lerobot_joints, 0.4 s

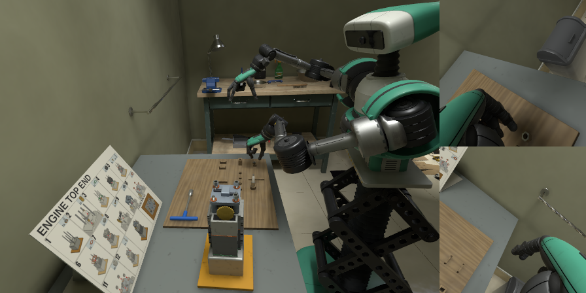R joints 92 68 -67 113 76 -78 35, 507 -245 321, 0 1 -100, 98 17 1, 96, tips 15 -13 123, 23 104 125, 6 106 125, -10 40 66, -22 39 59. L joints 70 -2 -90 84 30 -76 74, 438 -187 53, -1 1 -100, -95 30 1, 13, tips 15 -27 124, 15 -66 126, 6 -43 74, -10 -40 66, -21 -39 59. Torso joints 279. Base. Camera 355 891 646, 21 -87 -44, -98 -21 -4
{"right_j1.pos": 92.1, "right_j2.pos": 68.1, "right_j3.pos": -67.0, "right_j4.pos": 112.9, "right_j5.pos": 76.4, "right_j6.pos": -77.8, "right_j7.pos": 34.8, "right_grip.pos": 100, "right_thumb_x.pos": 15.0, "right_thumb_y.pos": -12.6, "right_thumb_z.pos": 122.9, "right_index_x.pos": 23.4, "right_index_y.pos": 104.4, "right_index_z.pos": 124.7, "right_middle_x.pos": 5.9, "right_middle_y.pos": 106.2, "right_middle_z.pos": 125.1, "right_ring_x.pos": -9.6, "right_ring_y.pos": 40.1, "right_ring_z.pos": 66.0, "right_little_x.pos": -21.6, "right_little_y.pos": 39.4, "right_little_z.pos": 59.3, "left_j1.pos": 69.7, "left_j2.pos": -2.0, "left_j3.pos": -90.5, "left_j4.pos": 84.0, "left_j5.pos": 29.9, "left_j6.pos": -76.4, "left_j7.pos": 73.8, "left_grip.pos": 13, "left_thumb_x.pos": 15.0, "left_thumb_y.pos": -27.1, "left_thumb_z.pos": 124.3, "left_index_x.pos": 14.9, "left_index_y.pos": -66.4, "left_index_z.pos": 125.5, "left_middle_x.pos": 6.4, "left_middle_y.pos": -43.3, "left_middle_z.pos": 74.0, "left_ring_x.pos": -9.8, "left_ring_y.pos": -40.3, "left_ring_z.pos": 66.0, "left_little_x.pos": -21.4, "left_little_y.pos": -39.4, "left_little_z.pos": 59.4, "t1.pos": 279.5, "forward.pos": 0.0, "left.pos": 0.0, "turn_left.pos": 0.0}

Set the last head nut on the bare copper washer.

{"right_j1.pos": 92.2, "right_j2.pos": 68.1, "right_j3.pos": -67.0, "right_j4.pos": 112.9, "right_j5.pos": 76.4, "right_j6.pos": -77.9, "right_j7.pos": 34.8, "right_grip.pos": 100, "right_thumb_x.pos": 15.1, "right_thumb_y.pos": -12.2, "right_thumb_z.pos": 123.1, "right_index_x.pos": 23.5, "right_index_y.pos": 105.8, "right_index_z.pos": 124.6, "right_middle_x.pos": 5.9, "right_middle_y.pos": 106.2, "right_middle_z.pos": 125.1, "right_ring_x.pos": -9.6, "right_ring_y.pos": 40.2, "right_ring_z.pos": 66.0, "right_little_x.pos": -20.8, "right_little_y.pos": 39.2, "right_little_z.pos": 58.6, "left_j1.pos": 67.8, "left_j2.pos": -3.4, "left_j3.pos": -91.5, "left_j4.pos": 79.6, "left_j5.pos": 28.2, "left_j6.pos": -73.6, "left_j7.pos": 73.8, "left_grip.pos": 14, "left_thumb_x.pos": 15.0, "left_thumb_y.pos": -26.2, "left_thumb_z.pos": 124.4, "left_index_x.pos": 14.8, "left_index_y.pos": -66.2, "left_index_z.pos": 125.5, "left_middle_x.pos": 5.8, "left_middle_y.pos": -43.6, "left_middle_z.pos": 73.3, "left_ring_x.pos": -10.3, "left_ring_y.pos": -39.8, "left_ring_z.pos": 65.2, "left_little_x.pos": -21.1, "left_little_y.pos": -39.4, "left_little_z.pos": 58.6, "t1.pos": 279.5, "forward.pos": -0.1, "left.pos": -0.1, "turn_left.pos": 0.0}
